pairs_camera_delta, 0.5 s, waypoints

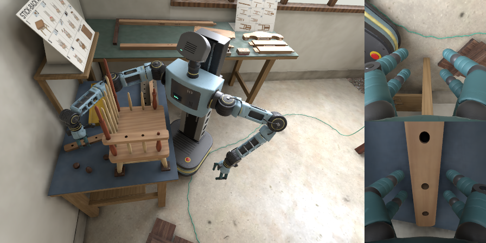R -580 117 1073, -9 63 77, 46 71 -53, 60, tips 19 -38 131, 19 38 131, -19 38 131, -19 -38 131. L 242 353 1230, -29 63 72, 18 77 -61, 50, tips 19 33 131, 19 -33 131, -19 -33 131, -19 33 131. Base. Camera 1595, 9 -63 -77

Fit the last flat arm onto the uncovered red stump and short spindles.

R: position x=+0 y=+4 z=+4 rotation rx=-0.1 ry=-0.1 rz=+0.0 grip=-10 thumb thumb_x=+0 thumb_y=+5 thumb_z=+0 index index_x=+0 index_y=-5 index_z=+0 middle middle_x=+0 middle_y=-5 middle_z=+0 ring ring_x=+0 ring_y=+5 ring_z=+0 | L: position x=+0 y=+0 z=+0 grip=-1 thumb thumb_x=+0 thumb_y=+0 thumb_z=+0 index index_x=+0 index_y=+0 index_z=+0 middle middle_x=+0 middle_y=+0 middle_z=+0 ring ring_x=+0 ring_y=+0 ring_z=+0 | base forward=+0 left=+0 turn_left=+0.0
